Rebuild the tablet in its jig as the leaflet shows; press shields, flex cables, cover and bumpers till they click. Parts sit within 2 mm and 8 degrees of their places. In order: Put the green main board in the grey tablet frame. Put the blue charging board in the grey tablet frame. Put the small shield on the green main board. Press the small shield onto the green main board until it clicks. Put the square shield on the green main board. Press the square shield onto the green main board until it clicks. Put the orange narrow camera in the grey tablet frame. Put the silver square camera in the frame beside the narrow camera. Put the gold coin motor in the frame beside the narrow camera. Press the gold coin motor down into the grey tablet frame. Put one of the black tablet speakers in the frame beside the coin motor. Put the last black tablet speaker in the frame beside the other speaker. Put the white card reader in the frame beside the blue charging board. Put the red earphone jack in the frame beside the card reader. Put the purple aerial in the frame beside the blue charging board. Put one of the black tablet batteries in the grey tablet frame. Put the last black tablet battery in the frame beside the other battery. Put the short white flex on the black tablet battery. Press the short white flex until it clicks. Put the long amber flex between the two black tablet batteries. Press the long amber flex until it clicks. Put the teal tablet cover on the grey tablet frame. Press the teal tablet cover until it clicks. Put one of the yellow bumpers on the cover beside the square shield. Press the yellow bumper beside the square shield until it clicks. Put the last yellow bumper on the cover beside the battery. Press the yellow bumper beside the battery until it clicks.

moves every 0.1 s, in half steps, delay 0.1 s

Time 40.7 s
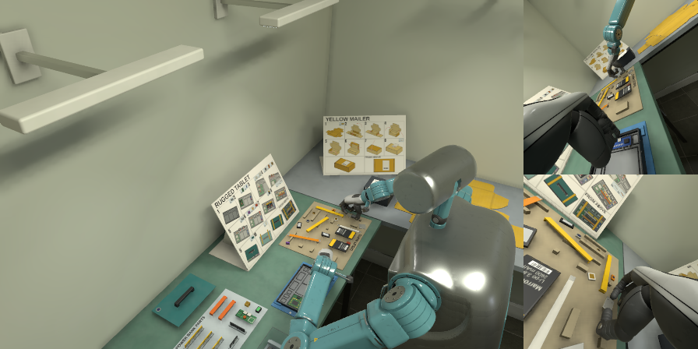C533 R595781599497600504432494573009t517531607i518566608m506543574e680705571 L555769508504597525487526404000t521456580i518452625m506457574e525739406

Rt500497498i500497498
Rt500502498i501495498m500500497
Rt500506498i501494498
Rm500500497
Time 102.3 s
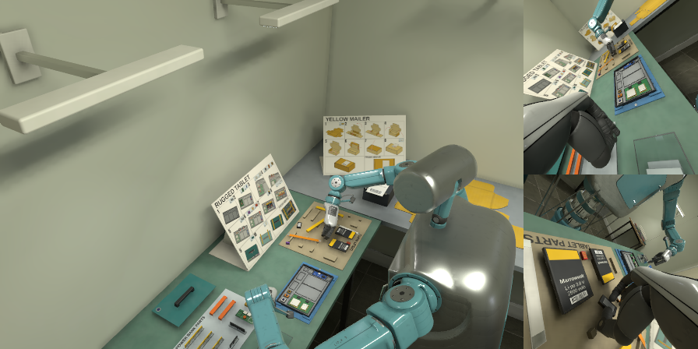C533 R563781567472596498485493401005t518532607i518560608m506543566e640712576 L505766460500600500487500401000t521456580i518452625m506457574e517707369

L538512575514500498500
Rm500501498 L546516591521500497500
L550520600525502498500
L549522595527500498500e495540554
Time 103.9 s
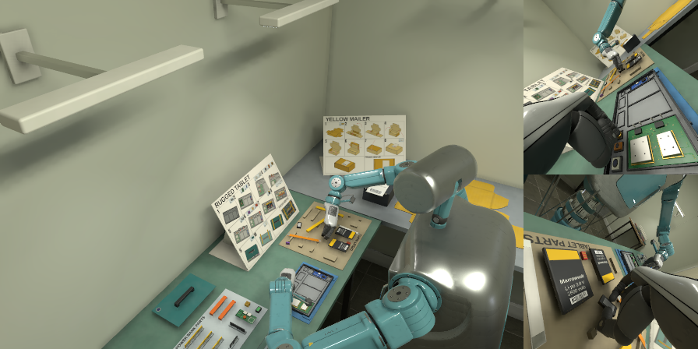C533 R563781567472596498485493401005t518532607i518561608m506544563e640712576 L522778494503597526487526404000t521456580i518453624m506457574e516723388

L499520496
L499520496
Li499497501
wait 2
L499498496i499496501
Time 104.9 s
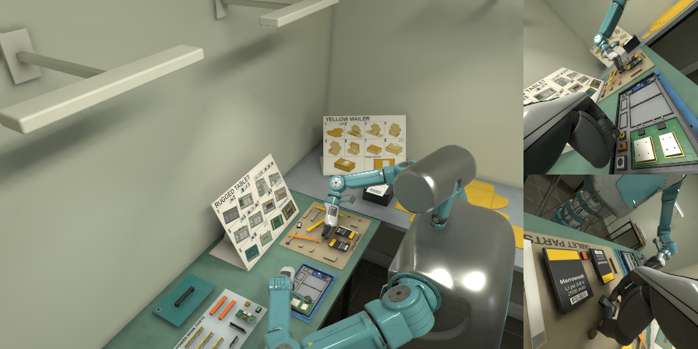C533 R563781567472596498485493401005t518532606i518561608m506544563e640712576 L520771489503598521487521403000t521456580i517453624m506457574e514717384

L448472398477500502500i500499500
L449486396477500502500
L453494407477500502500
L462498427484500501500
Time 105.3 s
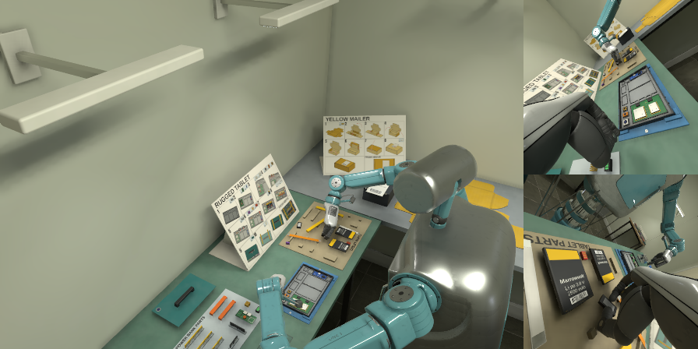C533 R563781567472596498485493401005t518532607i518561608m506544563e640712576 L509766468500600506487506401000t521456580i518454624m506457574e516709371

L473500445492500501500i500498501
L485502469
Rt499505497i502493496m500501500 Le501492494
hold
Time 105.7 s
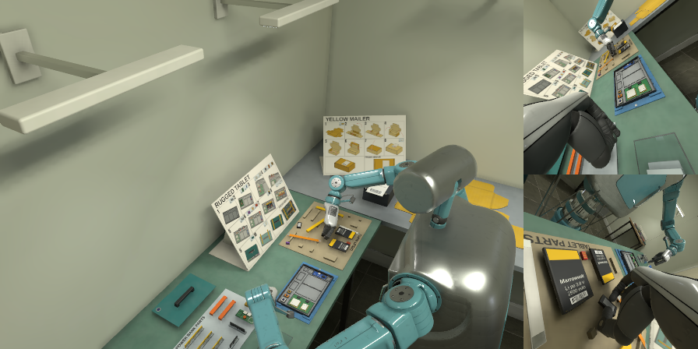C533 R563781567472596498485493401005t518532607i518561608m506544563e640712576 L505766458500600500487500401000t521456580i518453624m506457574e518706367

hold
L500500500
R498492498
R497476495
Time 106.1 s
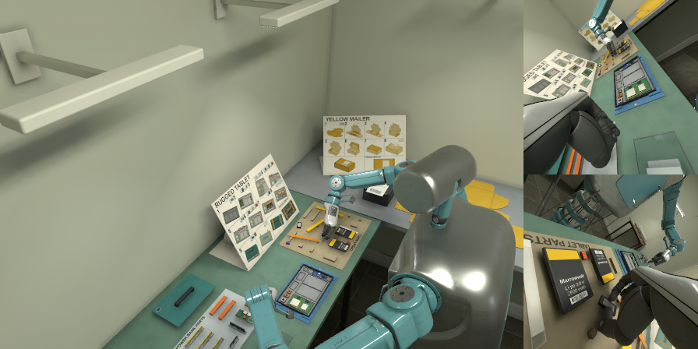C533 R563781567472596498485493401006t517532607i519561608m506545563e640712576 L504766458500600500487500401000t521456580i518452624m506457574e518706367

R490466484498508500500
R481472466496524497500e515480507
R472482449497540495500
R466488437495550493500
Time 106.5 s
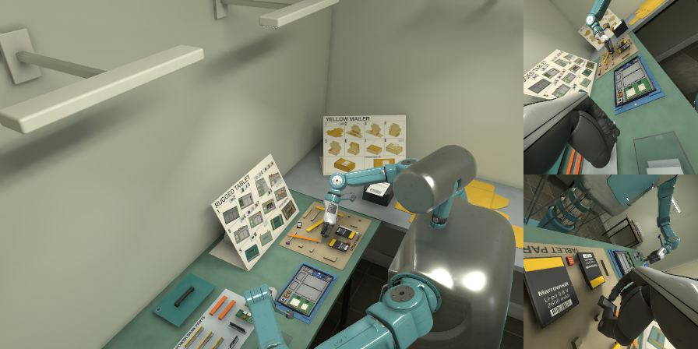C533 R560776562473596500473493404006t517532607i519561608m506545563e643709577 L504766459500600500487500401000t521456580i518452624m506457574e518706367

R463492431495556495500
R461494429493556495500
R463496433492556497500
R466498439490552496500
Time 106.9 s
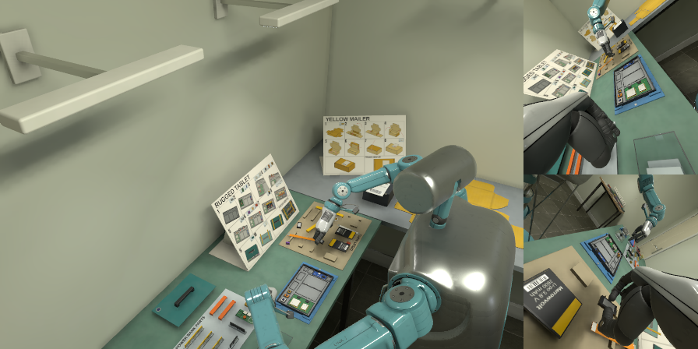C533 R553774549479598506438491422006t517532607i519561608m506545563e641706578 L504766459500600500487500401000t521456580i518452624m506457574e518706367

R471498444490548498500e476506496
R471500444492546499500e480536488
R466500439492554499500e477568478
R461500433490564500500e465586466
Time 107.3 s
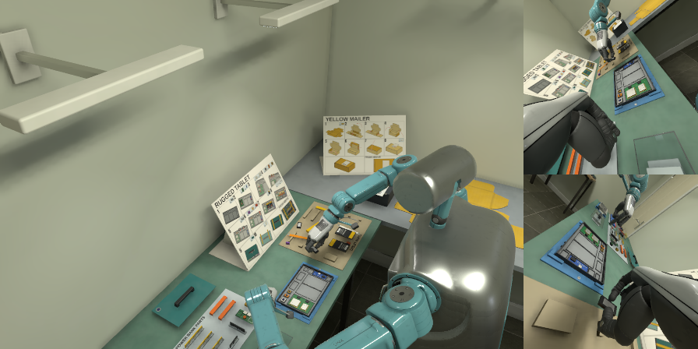C533 R546774536483598507415489448006t517532607i519561608m506545563e636713575 L504766459500600500487500401000t521456580i518452624m506457574e518706367

R457500430489570502500
R455498428489572502500
R456500426491570505500
R456502426493568505500
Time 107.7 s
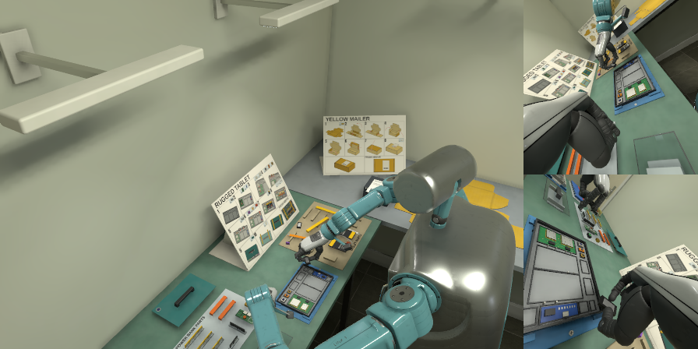C533 R537774521486599507401486495006t517532607i519561608m506545563e623730564 L504766459500600500487500401000t521456580i518452624m506457574e518706367

R461506433493564505500
R466506439493558505500e428544409
R472510449495552505500e439532417
R477516456497542504500
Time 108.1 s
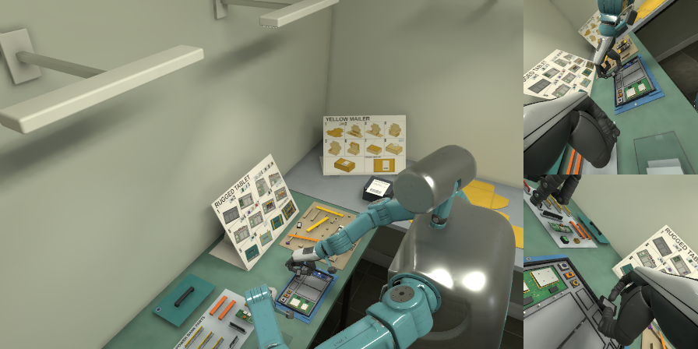C533 R529775507485599508409483539006t517532607i519561608m506545563e608740545 L504766459500600500487500401000t521456580i518452625m506457574e518706367

R486524473500526502500
R496528489
R500522498
hold
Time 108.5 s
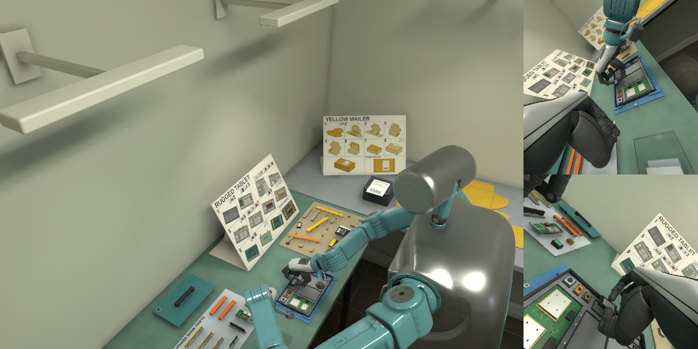C533 R527779503485598510417482553006t517532607i519561608m506545563e605744538 L504766459500600500487500401000t521456580i518452624m506457574e518706367

hold
hold
hold
R502504502497506504500t501504498i500494497
R502506502497510508500t501503498
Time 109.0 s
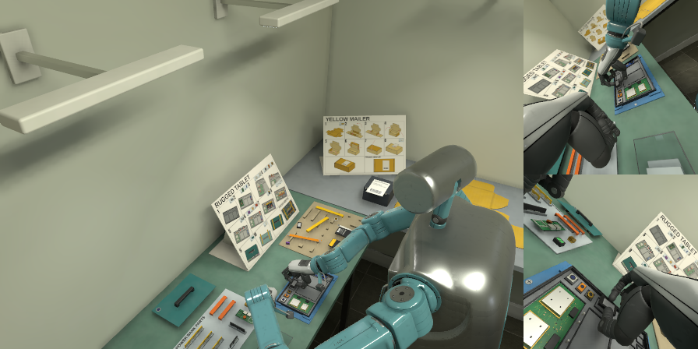C533 R527780503485598509417482553006t517532607i519561608m506545563e606744538 L504766459500600500487500401000t521456580i518452624m506457574e518706367

R502508502497508508500i500495498
R502508500499506506500t500502499i500496499
Rt499501500i500499500
Rt499500500i500501500
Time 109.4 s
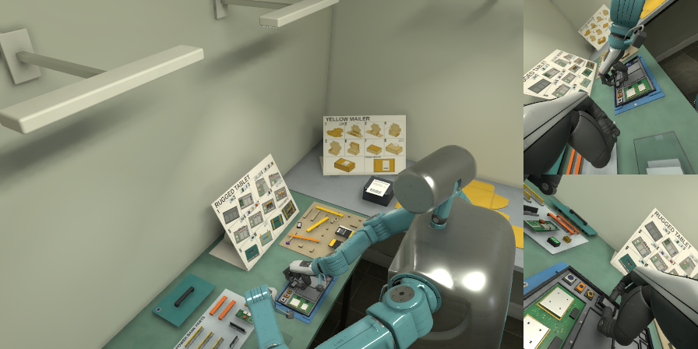C533 R527781503481598509421479558006t518532607i518560609m506545563e607746537 L504766459500600500487500401000t521456580i518452624m506457574e518706367

Rt500498500
Rt500497500i501502500
Rt500496501i500503500
Rt500495501i500505500
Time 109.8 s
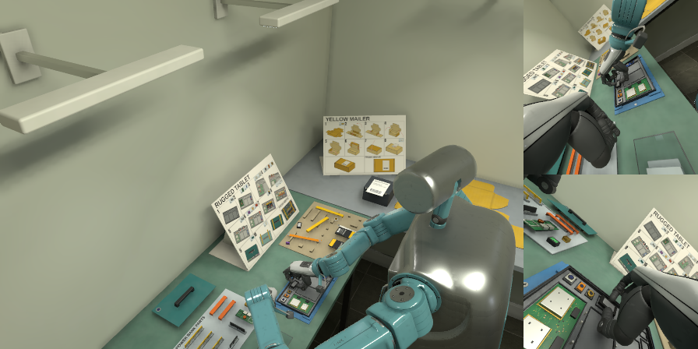C533 R527781503481598509421479558008t518530606i518562608m506545563e607746537 L504766459500600500487500401000t521456580i518452625m506457574e518706367

Rt500495500
hold
Rt499496500
hold
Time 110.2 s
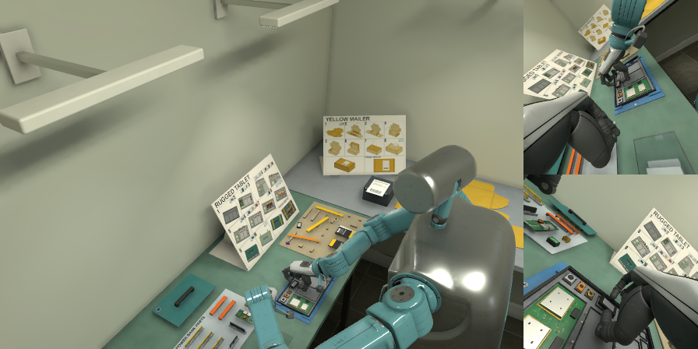C533 R527781503481598509421479558015t518526606i518566608m506545563e607746537 L504766459500600500487500401000t521456580i518452624m506457574e518706367

hold
Rt500501500i499500499m500498511
Rt500501500i499499499
Rt500502499i499497498m500499507
Ri500498499m500501499
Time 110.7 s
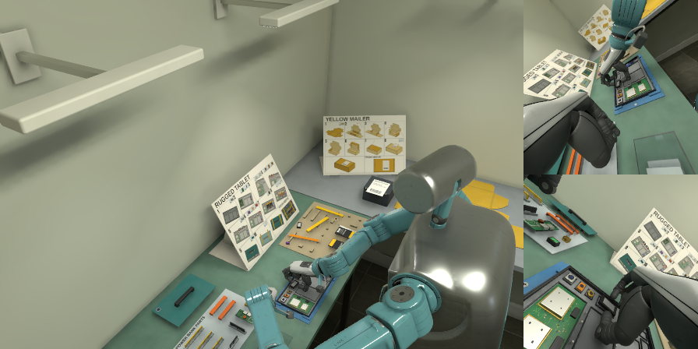C533 R527781503481598509421479558014t517525606i517566608m506543572e607746537 L504766459500600500487500401000t521456580i518452624m506457574e518706367

R499492504t500501500i500499500m500500498 L504502511
R502474511t500497501i499505501m499500500 L513504529
R504466535498510500500t500493501i499510501m500500503 L524508549508500499500
R511474569498522498500t499492500i498511500m500500504e509486528 L535510569525500496500
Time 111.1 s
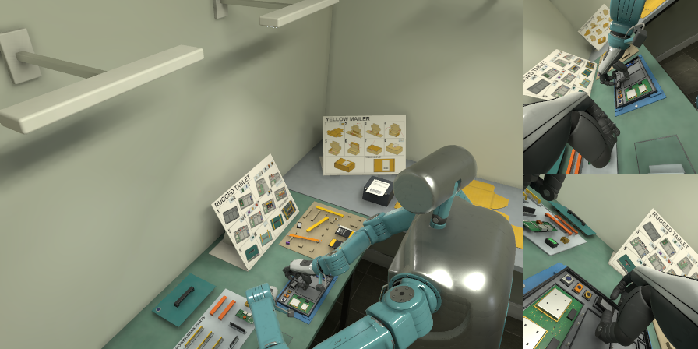C533 R527778504481598509422479558015t517525606i517567608m506543571e607745539 L506767462500600501487501401000t521456580i518452625m506457574e516708370

R514486598497534495500t499494500i499507500e516486535 L545514585541500495500
R517492616497542495500e520488536 L550518598552500495500
R519498627497546493500i500501500e523490532 L552520602554500493500
R520500631497550493500e519490530 L552522600556500493500
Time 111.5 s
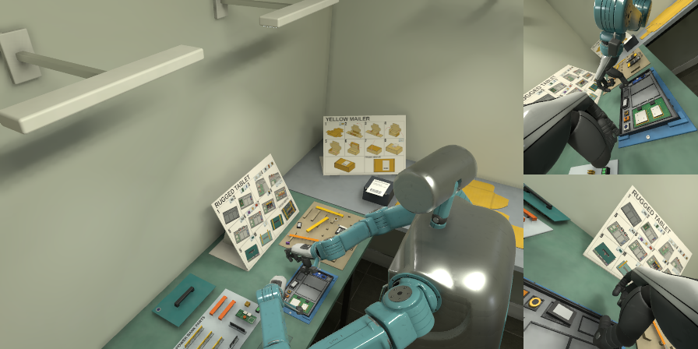C533 R531775526486598511439483577026t516518606i516575608m506543575e612742546 L516770482504595530487530406000t521456580i518452625m506457574e517718377

R520500631495552495500e514488525 L546522589552500495500
R521500629495554495500e509486522 L538522575545500495500
R519500629495554495500e501482518 L525522555533498495500
R519502629495552495500e497482518 L517524531
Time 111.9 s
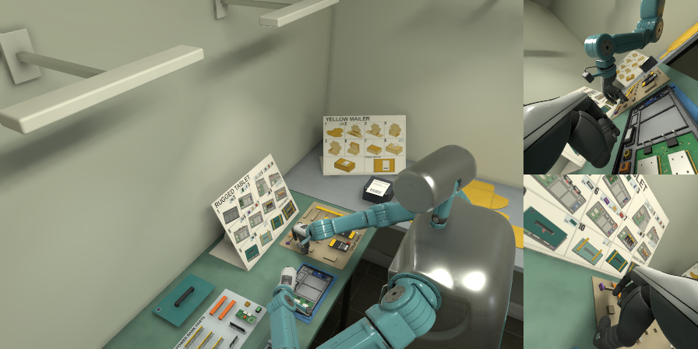C533 R535775553494599510471489595027t516518606i516576608m506543575e614739551 L525773501509579560489561421000t521456580i518452625m506457574e527739384

R518502621494550497500e491480515 L508518515
R516504608494548497500 L503512507
R513506589496542499500 L500508502
R511510567496538499500 L500506500
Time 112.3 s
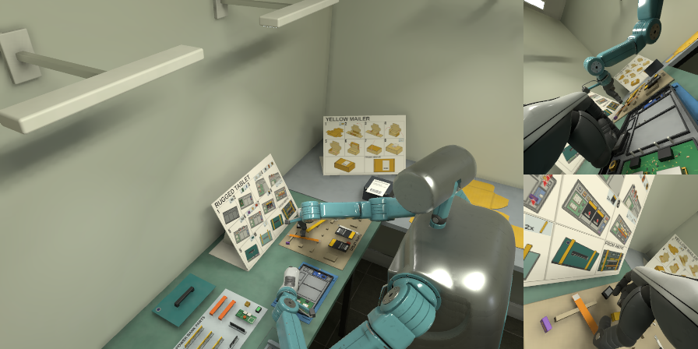C533 R540776578500600506507494600027t516518606i516576608m506543575e611735553 L527777504508577563490564424000t521456580i518452625m506457574e530743386

R507510542498528500500
R503506519 L500504498
L501504496i499500500
L501504496
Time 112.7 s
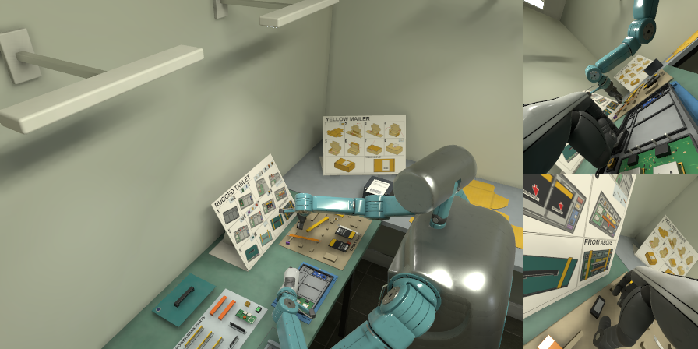C533 R541778585501600505523495597027t516518606i516576608m506543575e608733552 L527777504508577563490564424000t521456580i518452625m506457574e530743386

L499504496
L499504496
L500498498
L500488500498500502500
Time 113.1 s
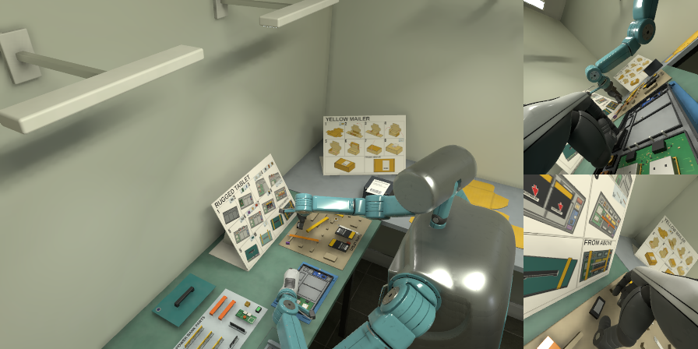C533 R541778585501600505522495597027t516518606i516576608m506543575e608734552 L527778503509577563490564424000t521456580i517451625m506457574e531743386

L500482502491500503500i500502499
L500484502484500501500i500501500e441430512
L501488504480500501500e442424521
L501490504479502503500e456440521
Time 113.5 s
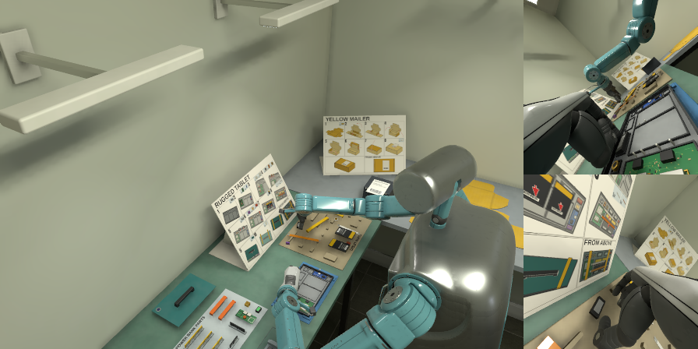C533 R541778585501600505522495597027t516518606i516576608m506543575e608733552 L527775503507582557489557419000t521456580i517453624m506457574e521731388

L502490502479500503500e479472517
L499488504469500503500e492492521
L500482510457500505500e489490541
L500476512461498504500e484482546
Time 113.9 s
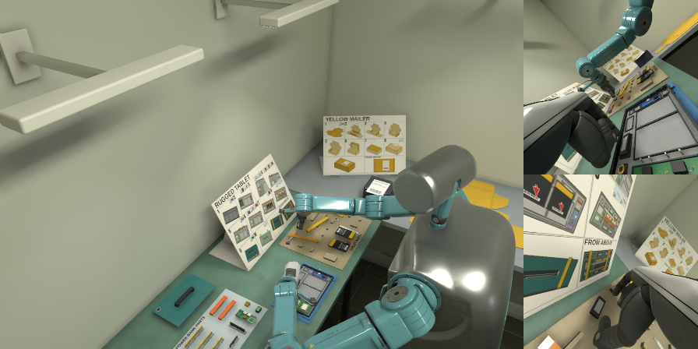C533 R541778585501600505522495597027t516518606i516576608m506543575e608733552 L527773503506592540487540409000t521456580i517453624m506457574e517727393

L498474510477498504500
L499482504489500502500
hold
hold
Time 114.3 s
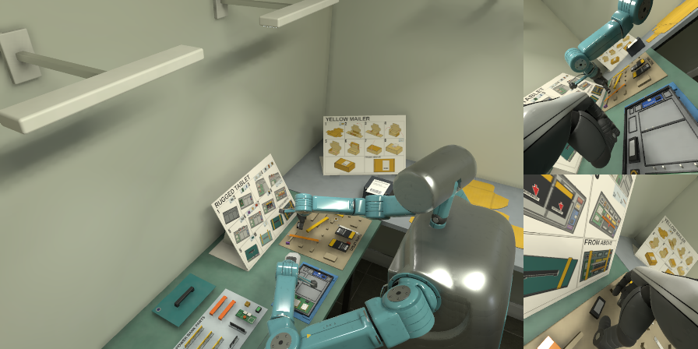C533 R541778585501600505522495597027t516518606i516576608m506543575e608733552 L527769504503597525487525404000t521456580i517453624m506457574e515724398

L500500500
hold
L500502498502500498500
L504510490506500499500
L507516481514500498500
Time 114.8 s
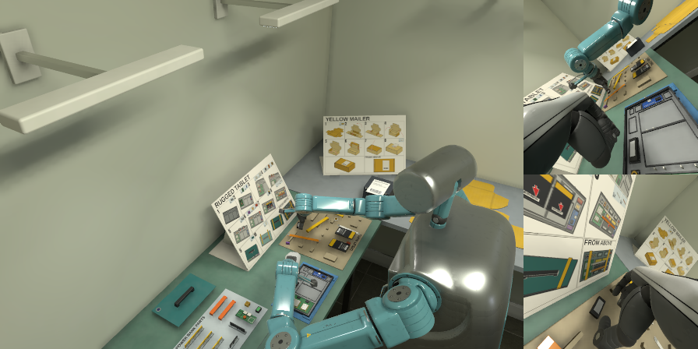C533 R541778585501600505522495597027t516518606i516576608m506543575e608733552 L527770504504596526487526404000t521456580i517453624m506457574e516725396

L510518477533500495500
L506516479544500493500
L505512485539500494500
L505508493531500495500e481462491
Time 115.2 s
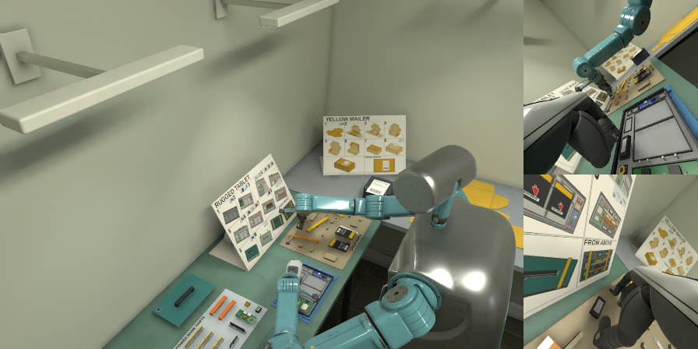C533 R541778585501600505522495597027t516518606i516576608m506543575e608733552 L528773501507588548489548413000t521456580i517453624m506457574e519728386

L501510494525498496500e465436514
L495510491523498498500
L498514489514500498500
L503518492508502499500
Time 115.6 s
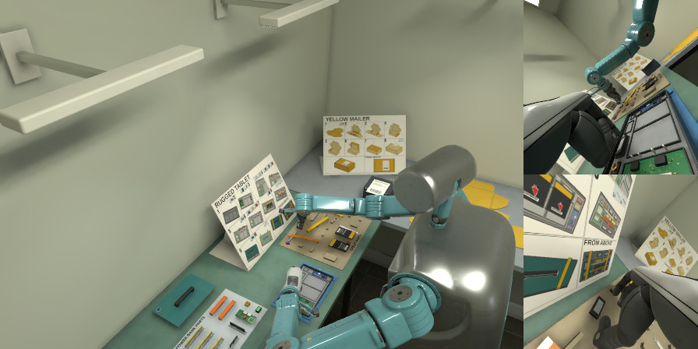C533 R541778585501600505522495597027t516518606i516576608m506543575e608733552 L529774500508578563490563423000t521456580i517453624m506457574e514718389

L502514498
L502510500
L500508500
L500508500
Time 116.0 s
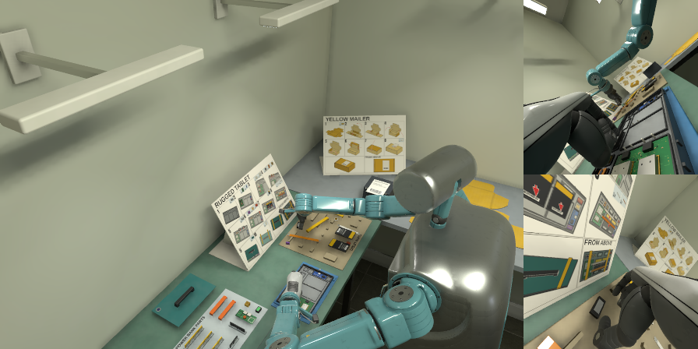C533 R541778585501600505522495597027t516518606i516576608m506543575e608733552 L529777499508576564490565424000t521456580i517453624m506457574e514719390

L500506500
L498504502
L498504502
L497504504
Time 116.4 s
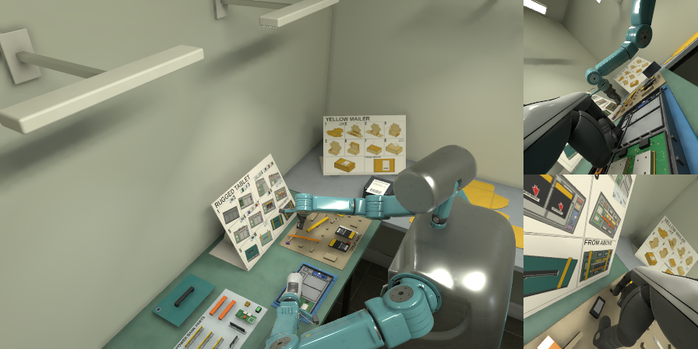C533 R541778585501600505522495597027t516518606i516576608m506543575e608733552 L529778499508576564490565424000t521456580i517452624m506457574e514719390

hold
L498502502
L496502501
L495502503
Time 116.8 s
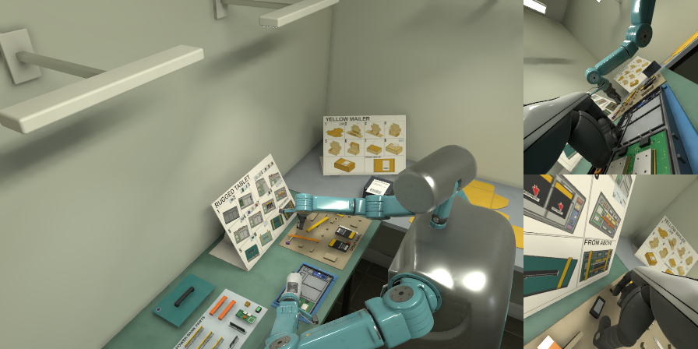C533 R541778585501600505522495597027t516518606i516576608m506543575e608733552 L528778499508576564490565424000t521456580i517453624m506457574e514719391

hold
L497502504
L498494502498500500500
L500484502494500501500
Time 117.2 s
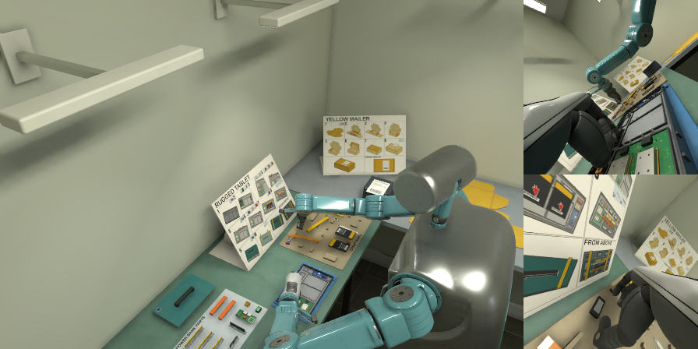C533 R541778585501600505522495597027t516518606i516576608m506543575e608733552 L528778500508576564490565424000t521456580i517453624m506457574e514719391

L500482502489498502500
L505486505484500501500i500499500
L505490505480502501500
L504490503479502503500e534562477
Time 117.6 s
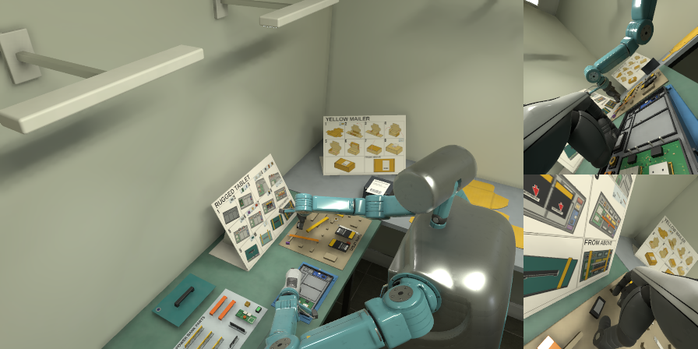C533 R541778585501600505522495597027t516518606i516576608m506543575e608733552 L528775500508582557490557419000t521456580i517453624m506457574e515722388

L500490498477500502500i500501500e533556485
L498488500467498505500i500502499
L499480504458498507500i500501500
L501476504464498506500i500499500
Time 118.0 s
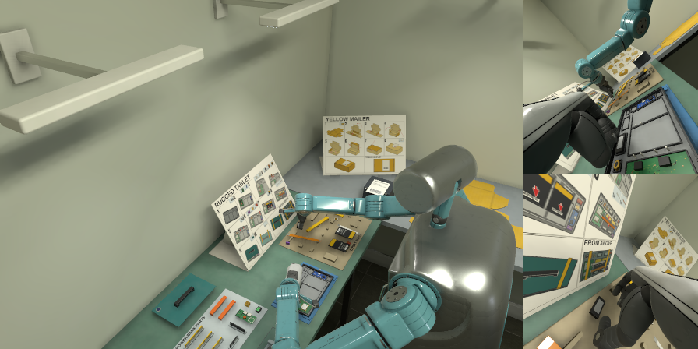C533 R541778585501600505522495597027t516518606i516576608m506543575e608733552 L529773500506592538488539409000t521456580i517454624m506457574e518728390

L502476498479500503500i500499500
L505484497i500499500
Li500498501
L500500500i500498501
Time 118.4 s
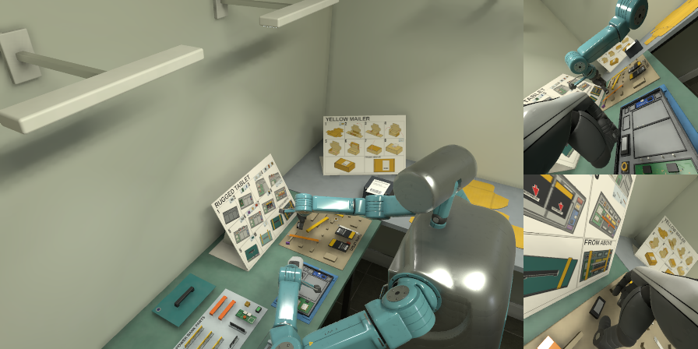C533 R541778585501600505522495597027t516518606i516576608m506543575e608733552 L529769499504596526488526404000t521456580i518455624m506457574e517726392

hold
hold
R498502500498500500500 L497490493
R494506501 L490480484
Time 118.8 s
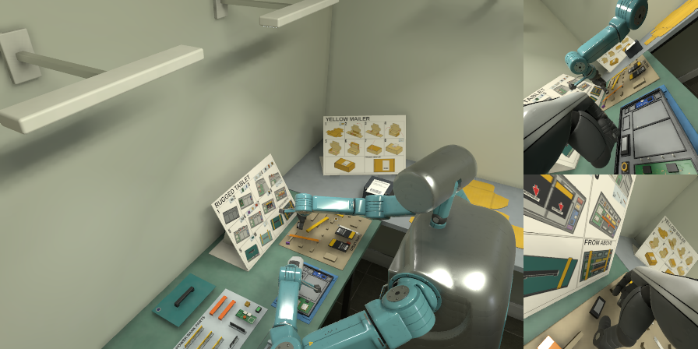C533 R541778585501600505522495597027t516518606i516576608m506543575e608733552 L529769499504596526488526404000t521456580i518453624m506457574e517726392

R492508501496500501500 L478482464494500501500
R493508503 L463492441488500502500
R493508503496502501500 L452496421484500501500
R494508501 L446498410481500503500
